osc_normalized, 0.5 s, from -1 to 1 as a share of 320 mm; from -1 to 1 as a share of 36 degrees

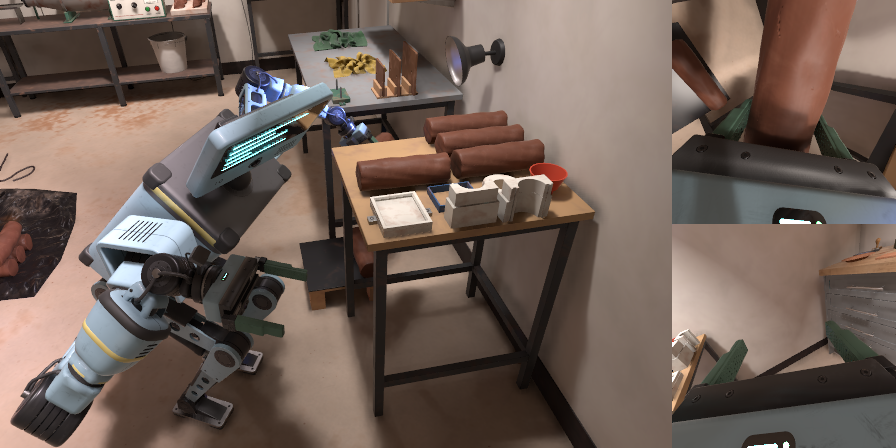R 533 -381 949, 99 8 -8, 8 -100 -4, 110. L 369 704 620, 65 13 -75, 76 -11 64, 82. Base. Camera 807 -878 1507, -28 75 -59, 94 32 -4

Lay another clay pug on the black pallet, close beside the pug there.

[0.000, 0.000, 0.000, 0.000, 0.000, 0.000, -1.00, -0.183, -0.084, -0.399, -0.149, 0.018, 0.550, -0.20, 0.000, 0.000, 0.000]
